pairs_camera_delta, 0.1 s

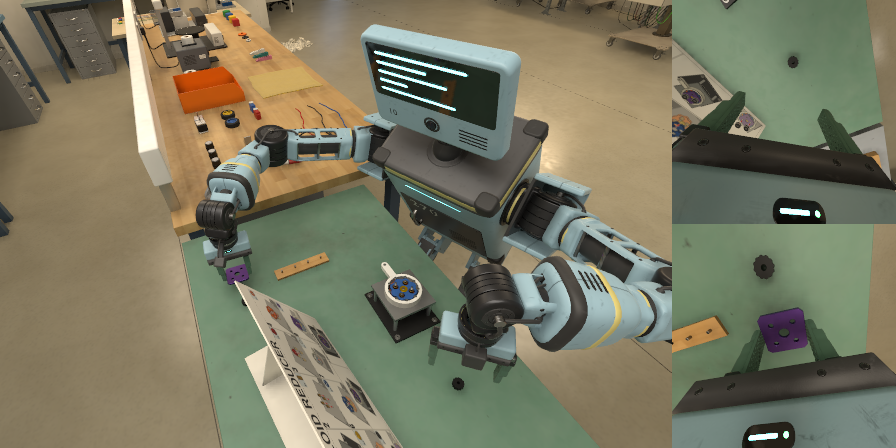R -273 133 1001, 5 74 67, -94 26 -22, 57. L 232 256 657, 5 74 67, 95 18 -27, 102. Base. Camera 809, -5 -74 -68

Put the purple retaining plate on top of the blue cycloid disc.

R: position x=+57 y=-7 z=-24 rotation rx=+0.0 ry=-0.4 rz=-0.4 grip=-10 | L: position x=+0 y=+0 z=+0 | base forward=+0 left=+0 turn_left=+0.0
